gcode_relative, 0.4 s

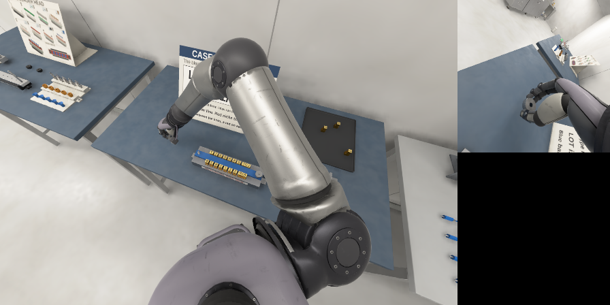R 563 30 84, 0 0 -100, 70 71 0, 21, tips 12 22 104, 20 55 105, 5 57 105, -8 35 48. Base. Head -24 61. Camera 112 -28 645, 45 -20 -87, -41 -91 0

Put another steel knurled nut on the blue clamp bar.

G91 G1 X-40.6 Y-34.8 Z6.2 A0.2 B-0.1 C29.3 S6.6
